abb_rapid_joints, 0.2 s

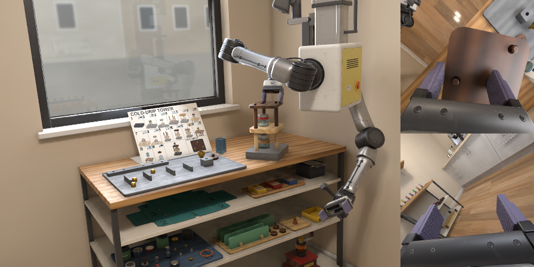R joints -29 -6 -57 57 -60 44 -130, -98 238 682, -7 100 5, 85 8 -52, 94. L joints 109 -3 -104 109 117 -95 28, 314 -40 1088, -9 46 -88, 98 20 0, 74. Torso joints 452. Base. Camera -595 1670 1344, 62 -76 -21, -78 -62 -6
T_ROB_R: MoveAbsJ [-28.5,-5.8,-57.4,57.3,-59.8,44.4,-129.6], vmax, fine, tool0;
T_ROB_R: g_MoveTo 94.0;
T_ROB_L: MoveAbsJ [109.1,-3.1,-104.0,109.4,117.0,-94.7,27.5], vmax, fine, tool0;
T_ROB_L: g_MoveTo 73.8;
Set_torso [452.1];
Set_base [0.0,0.0,0.0];

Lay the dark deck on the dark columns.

T_ROB_L: MoveAbsJ [109.1,-3.1,-104.1,109.5,117.0,-94.7,27.6], vmax, fine, tool0;
T_ROB_L: g_MoveTo 84.8;
Set_base [0.2,-0.1,0.0];
